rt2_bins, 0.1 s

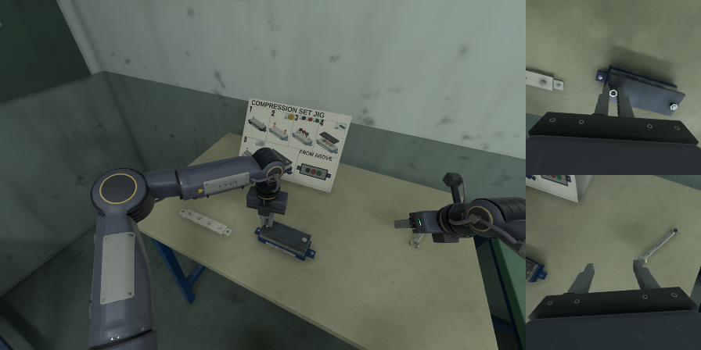R 444 -376 155, 56 5 -83, 9 -100 0, 68. L 497 11 74, 0 0 -100, -22 -98 1, 13. Base. Camera 57 3 646, 76 4 -65, 5 -100 0

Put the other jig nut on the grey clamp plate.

0 128 128 128 128 128 128 98 128 128 128 128 128 85 233 128 128 128
